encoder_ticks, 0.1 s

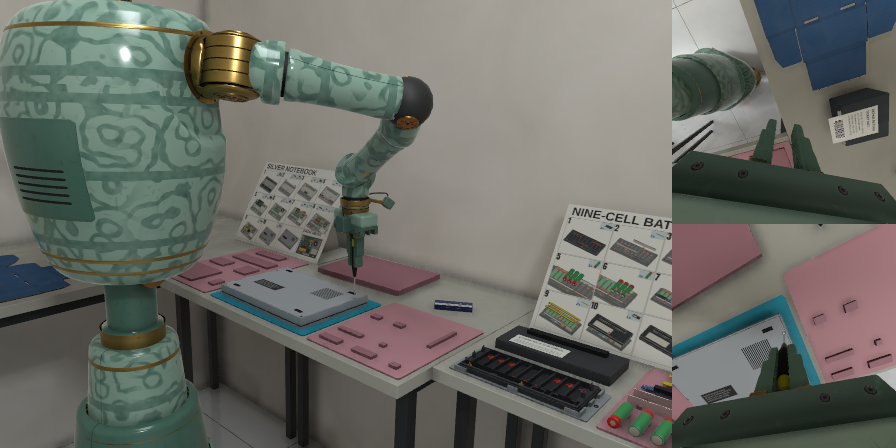R joints 79 58 -114 104 89 -67 -78, 388 -318 123, 2 -1 -100, -50 -87 -1, 12. L joints 42 90 -71 131 90 -79 18, 264 387 199, 1 0 -100, 76 64 1, 22. Torso joints 468. Base. Camera -789 -831 506, 88 42 -22, 43 -90 1
2942,2703,752,3227,3062,1281,1160,12,2525,3067,1237,3535,3069,1154,2256,22,468,0,0,2048

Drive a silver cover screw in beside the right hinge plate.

2936,2705,763,3224,3070,1277,806,0,2525,3067,1237,3534,3069,1154,2255,22,468,0,0,2048
